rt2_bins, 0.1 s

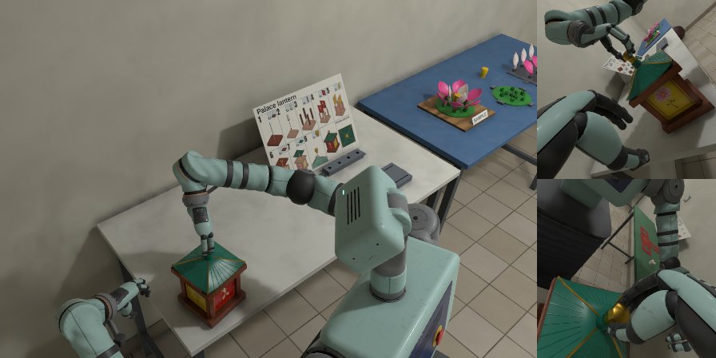R 508 25 231, 1 0 -100, -77 64 -1, 23, tips 13 20 105, 18 56 106, 3 55 105. L 550 225 176, 7 -33 -94, -19 92 -34, 40, tips 13 -13 104, 18 -65 105, 4 -65 105. Base. Camera -89 597 1167, 44 -61 -66, -80 -60 2

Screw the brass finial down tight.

0 128 128 128 128 128 125 233 128 128 128 128 128 128 128 127 128 128 128 128 128 128 128 130 128 128 128 128 128 128 128 128 128 128 128 128
